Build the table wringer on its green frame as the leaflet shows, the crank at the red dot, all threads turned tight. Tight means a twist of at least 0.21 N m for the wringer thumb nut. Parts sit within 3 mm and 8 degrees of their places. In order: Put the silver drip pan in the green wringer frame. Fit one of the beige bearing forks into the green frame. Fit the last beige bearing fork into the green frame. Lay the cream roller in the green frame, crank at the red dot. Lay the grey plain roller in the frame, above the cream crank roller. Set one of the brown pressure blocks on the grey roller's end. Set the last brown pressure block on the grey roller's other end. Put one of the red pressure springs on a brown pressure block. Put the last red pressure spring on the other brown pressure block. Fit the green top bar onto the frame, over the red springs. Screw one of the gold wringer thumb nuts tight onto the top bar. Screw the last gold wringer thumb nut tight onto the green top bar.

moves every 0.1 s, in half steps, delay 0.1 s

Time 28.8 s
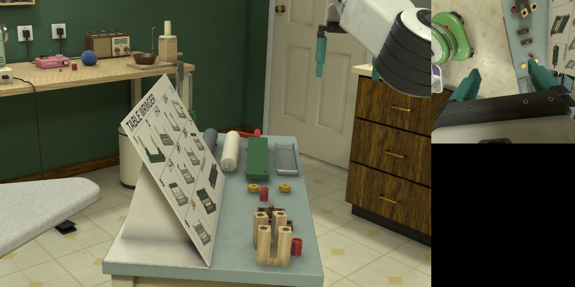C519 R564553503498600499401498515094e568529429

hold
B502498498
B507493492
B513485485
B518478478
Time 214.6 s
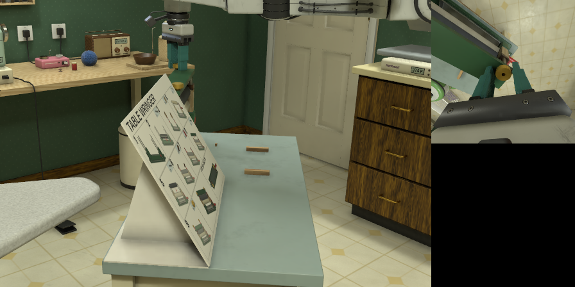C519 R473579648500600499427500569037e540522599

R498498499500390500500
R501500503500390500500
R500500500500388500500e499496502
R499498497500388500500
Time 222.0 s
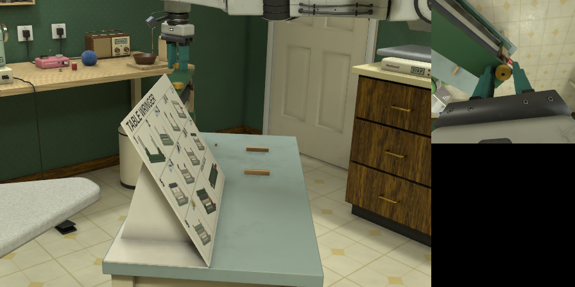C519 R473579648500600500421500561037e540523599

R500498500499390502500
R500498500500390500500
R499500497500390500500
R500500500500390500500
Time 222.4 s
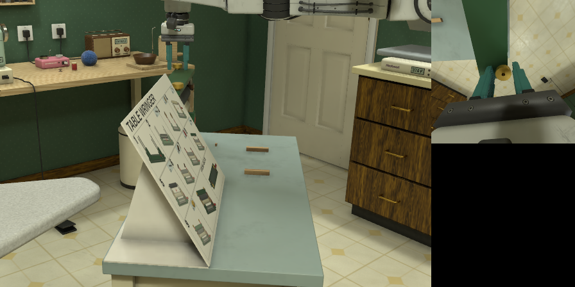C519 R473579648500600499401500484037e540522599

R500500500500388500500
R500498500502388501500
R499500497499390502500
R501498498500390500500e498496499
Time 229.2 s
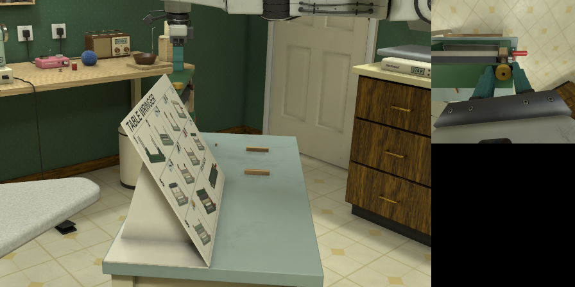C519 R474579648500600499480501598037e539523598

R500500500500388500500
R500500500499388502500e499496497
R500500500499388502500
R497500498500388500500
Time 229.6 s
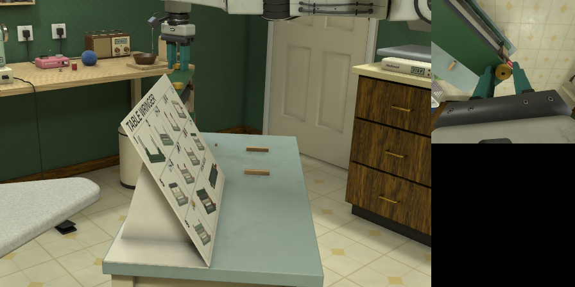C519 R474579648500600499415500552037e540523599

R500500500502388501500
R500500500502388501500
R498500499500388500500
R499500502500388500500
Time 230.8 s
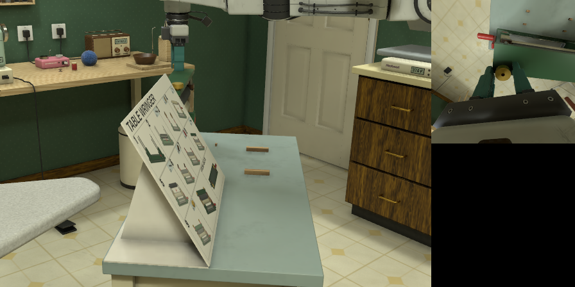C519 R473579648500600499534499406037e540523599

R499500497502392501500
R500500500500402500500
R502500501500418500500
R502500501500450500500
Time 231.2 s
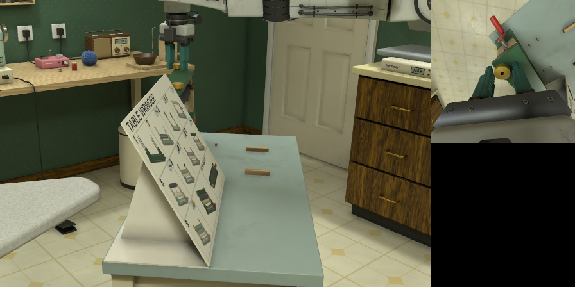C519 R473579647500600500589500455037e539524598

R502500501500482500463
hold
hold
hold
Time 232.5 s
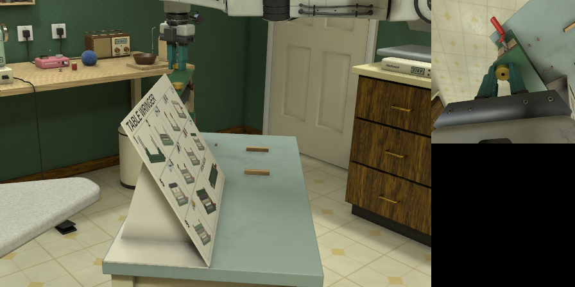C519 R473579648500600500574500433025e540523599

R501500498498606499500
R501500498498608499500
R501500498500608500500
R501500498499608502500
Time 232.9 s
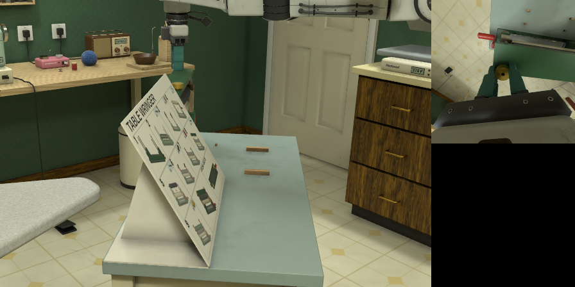C519 R473579648500600500515500401025e540523599

R501500498499608502500
R501500498498606499500
R501500498498606499500e500492504
R501500498498608499500
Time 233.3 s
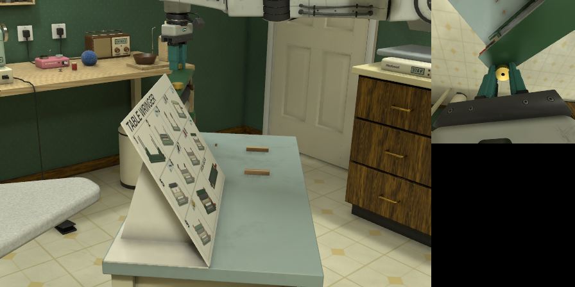C519 R473579648500600500440500420025e540523599

R501500498498608499500
R501500498500608500500
R501500498500608500500
R501500498500606500500
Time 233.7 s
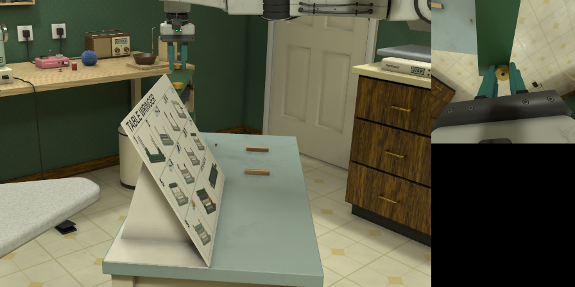C519 R473579648500600500401500487025e540523599

R503500499500606500500
R503500499500608500500
R503500499500610500500
R503500499498606499500e500494500
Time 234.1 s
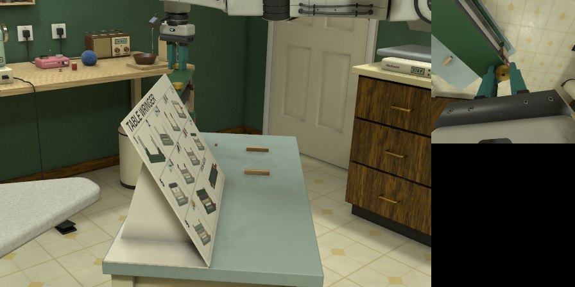C519 R473579648500600500420500560027e539523599

R503500499500584500500
R503500499500556500500
R501500498500528500500
hold
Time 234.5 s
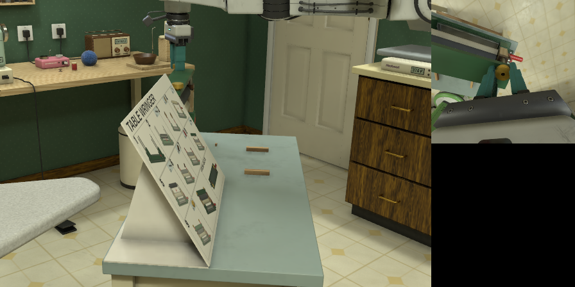C519 R473579648500600500461500592027e539523599

hold
R501500498500516500500
R501500498500534500500
R501500498500540500500
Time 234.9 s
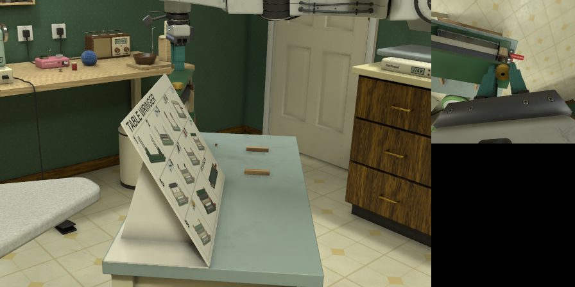C519 R473579648500600500471500596026e539523598

R501500498500536500500
R501500498498524499500
hold
hold
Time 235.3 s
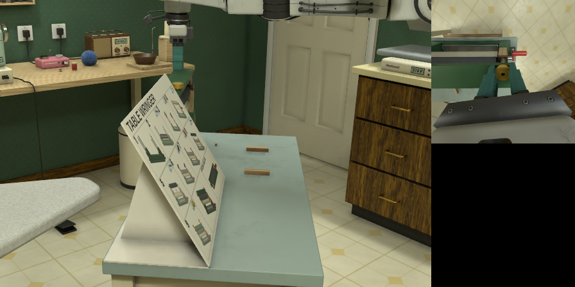C519 R473579648500600500491500600026e540523599

hold
R501500498500518500500
R501500498500536500500
R501500498500542500500
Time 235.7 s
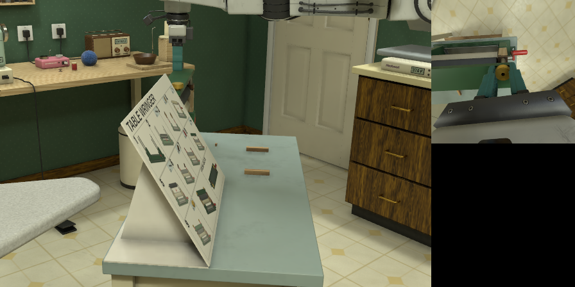C519 R473579648500600500499500600027e539523599

R501500498499540502500
R501500498500526500500
hold
hold
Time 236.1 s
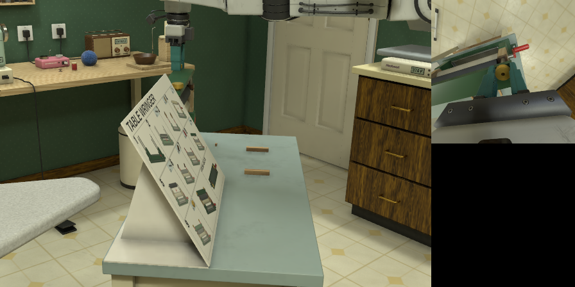C519 R473579648500600500521500598027e539523598

R501500498498502499510
hold
hold
hold
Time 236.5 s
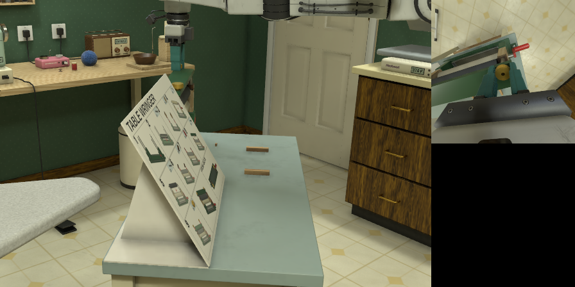C519 R473579648500600500522500598028e540523599

hold
hold
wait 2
R502500501500466500500
R500500500499434502500
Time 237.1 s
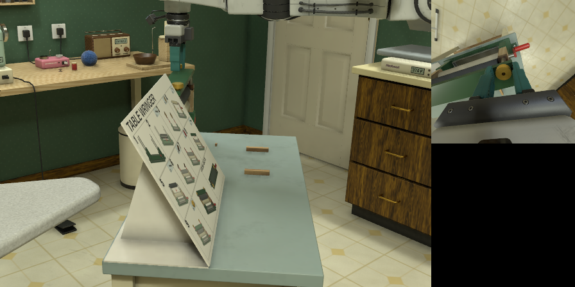C519 R473579648500600499522501597037e540523599

R500500500499432502500
R500500500502440501500
R500500500502436501500
R498500499500432500500e499492502
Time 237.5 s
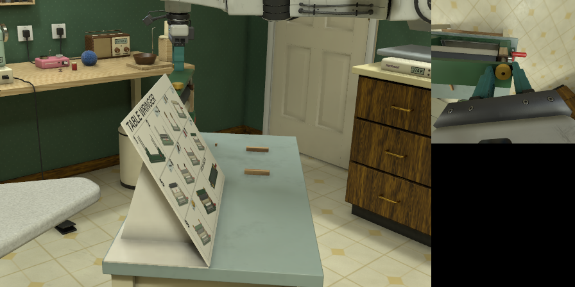C519 R474579648500600500477500597037e539523598

R499500502500454500500
R500500500
hold
R500500500500500500463
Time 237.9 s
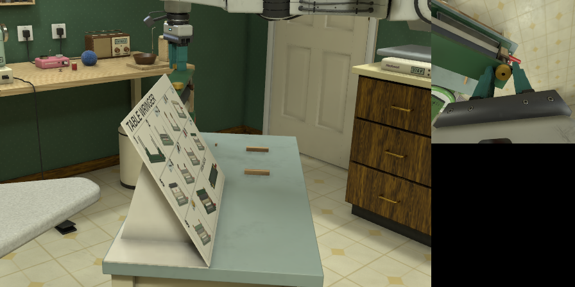C519 R473579648500600500447500585037e539522598

R500500500
hold
hold
hold
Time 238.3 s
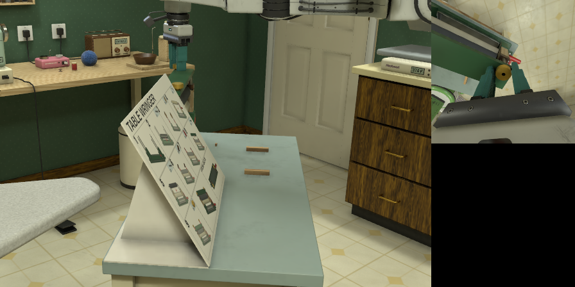C519 R473579648500600500446500584030e539522598

hold
R501500498498502499500
R501500498498516499500
R501500498500532500500
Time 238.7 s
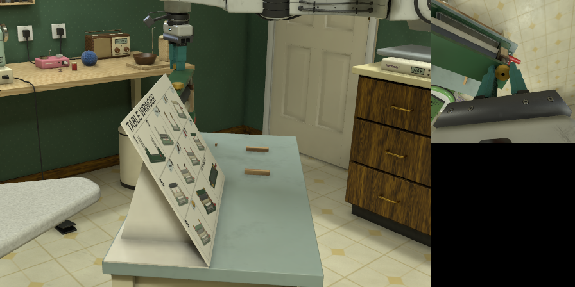C519 R473579648500600500447500585027e539522599

R503500499500542500500
R503500499500540500500
R501500498500526500500
hold
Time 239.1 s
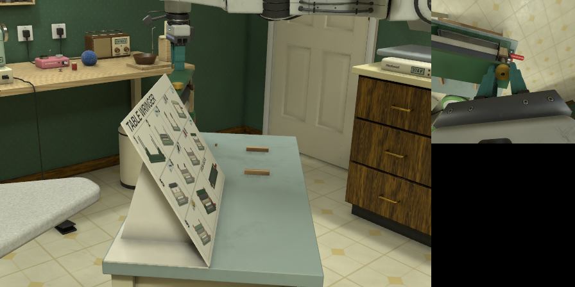C519 R473579648500600500470500595027e539522598

hold
R501500498500516500500
R501500498500532500500
R501500498500540500500
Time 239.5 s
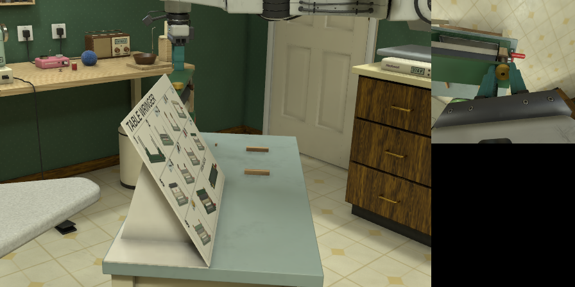C519 R474579648500600500479500598026e539523598

R501500498498540499500
R501500498498526499500
R501500498500512500500
hold
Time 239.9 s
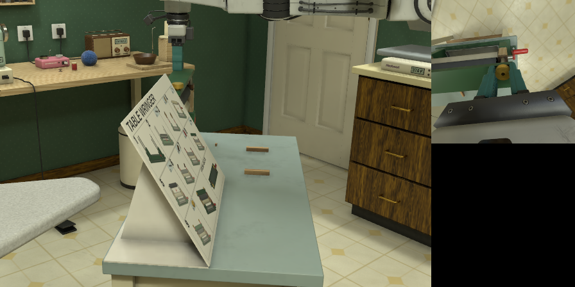C519 R473579648500600500502500600026e539523598

hold
R501500498500502500514
hold
hold
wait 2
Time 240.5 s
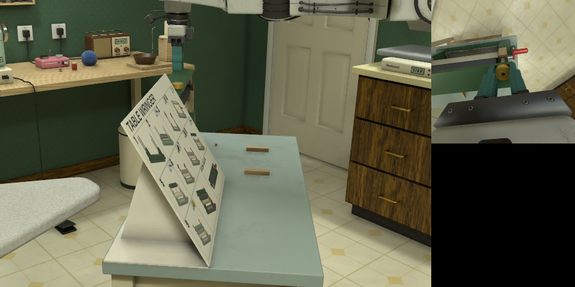C519 R473579648500600500503500600027e539523598

hold
R501496503
R502484501
R502468501499500502474
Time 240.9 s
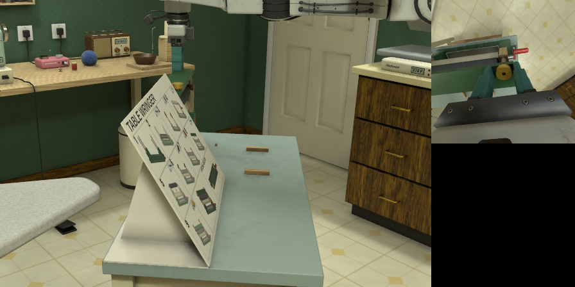C519 R474579648500600500504500600040e539523598

R505444508501500510500
R511428517501500517500
R520444518501500517500
R524472522502502516500e492486468
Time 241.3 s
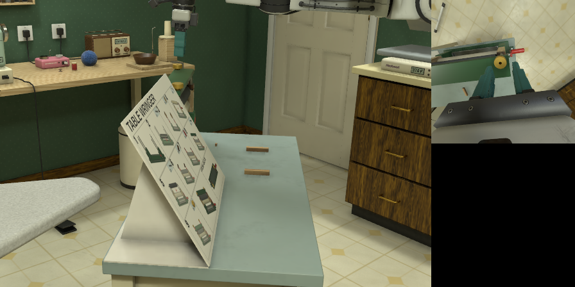C519 R475567650491600500504500600033e538518593

R524504525500502514500
R525524528501500517500
R530554534502500523500
R531574537503502528500
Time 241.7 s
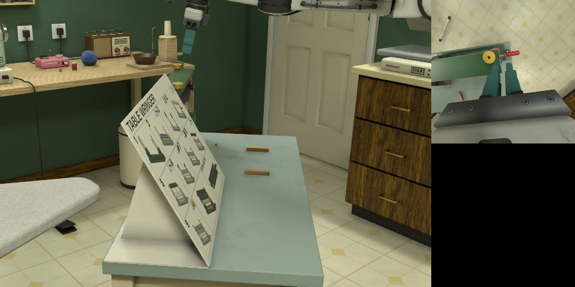C519 R480569656479598501504500600014e538519587

R531588537502502530500
R525586531503502528500e501536491
R519566522502502523500e501526498
R511548512501502517500
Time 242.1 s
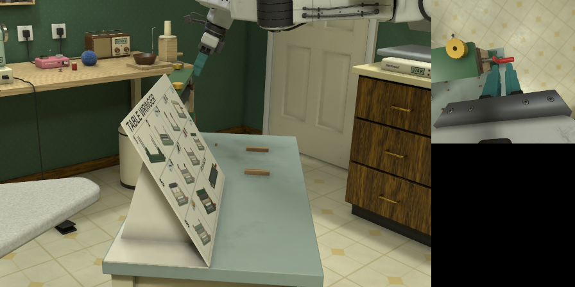C519 R486587663459591503506500600014e538528583

R507542512501502513500
R507548512502500516500
R507568514502500523500
R508588517501502527500
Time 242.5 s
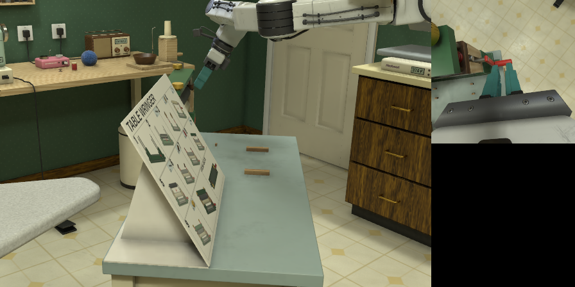C519 R488597665448585504506500600014e538533584

R506598516502502530500
R501594513502502530500
R491576506500502522500e513538525
R483554504
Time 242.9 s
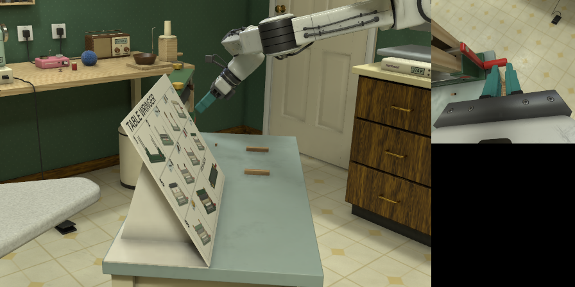C519 R488619669430572505508500600014e542546589

R477526502500502504500
R480510501
R481500500
R483498501
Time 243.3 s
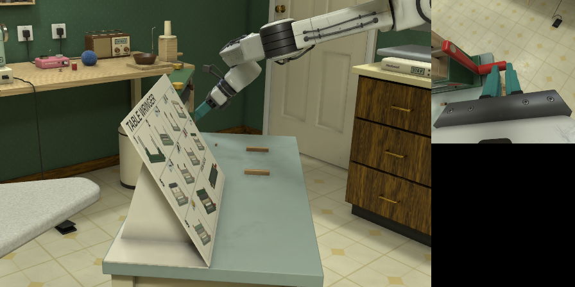C519 R484623669429570506509501600014e542548591

R490498501
hold
hold
hold
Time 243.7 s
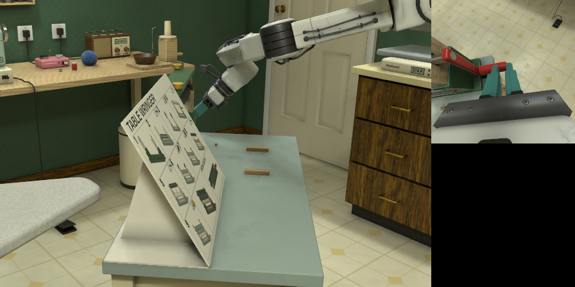C519 R482623669429570506509501600014e543548592

R507488500500500500526
R516472498500500500540
R528448497500500500540
R538428496500500500540
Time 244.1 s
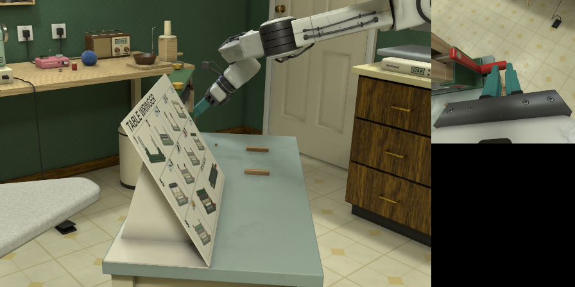C519 R484619669429570506509501600014e542546591

R547414497500500500540
R549410494498500499533
R548412495
R544418495e491448492
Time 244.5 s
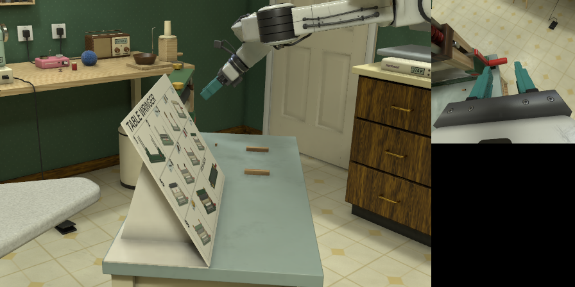C519 R494601668429570506510501600049e539538585

R534438498e494462494
R522462500e498480496
R509482501e498488499
R503494499
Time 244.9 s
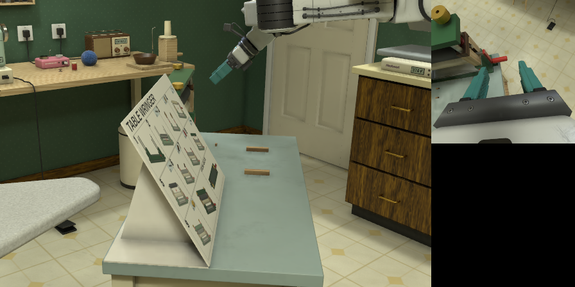C519 R500590668429571506509501600060e538530583

hold
hold
hold
hold
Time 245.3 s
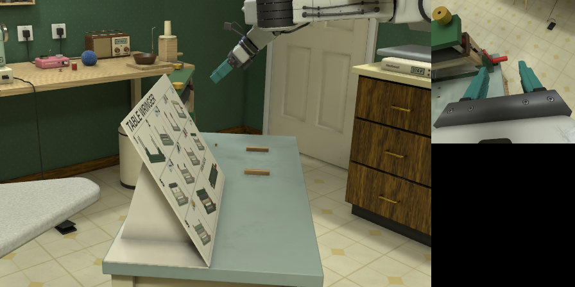C519 R501589668429571506509501600060e538529583

hold
hold
hold
hold
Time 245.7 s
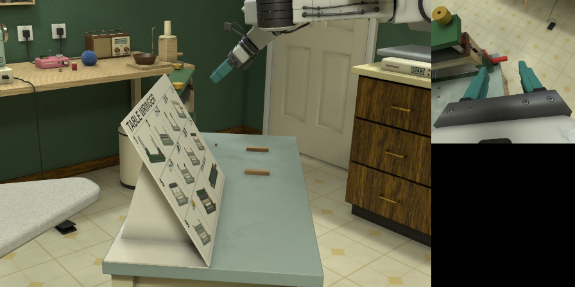C519 R501590668429571506509501600060e538529583

done
